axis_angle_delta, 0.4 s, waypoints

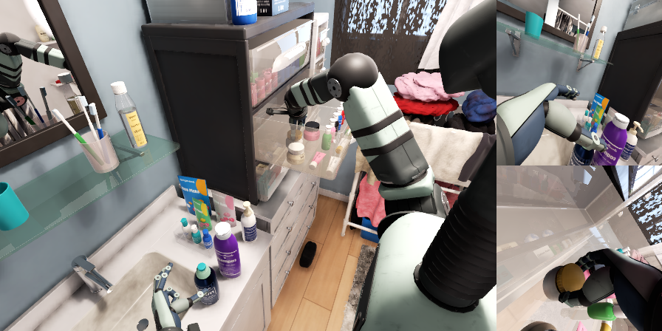R 462 -542 283, 1 0 -100, 17 -98 0, 50, tips 13 6 105, 20 69 105, 5 69 105, -9 36 47. L 476 81 229, 9 -95 -31, -97 -2 -23, 81, tips 12 11 103, 20 -89 104, 6 -90 105, -9 -34 55. Camera 170 263 774, 43 -68 -60, -87 -49 -7

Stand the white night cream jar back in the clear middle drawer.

right position: 0.0 0.0 -0.1; rotation: 0.66 -0.57 0.49 0.1; gripper: 5.8; thumb: 0.0 -0.5 -0.1; index: 0.0 0.7 0.0; middle: 0.0 0.7 0.0; ring: 0.0 0.0 0.1
left position: 0.0 -0.1 0.0; rotation: 0.09 -0.66 0.75 0.4; thumb: 0.0 0.1 0.0; index: 0.0 0.0 0.1; middle: 0.0 0.0 0.0; ring: 0.0 0.0 0.0
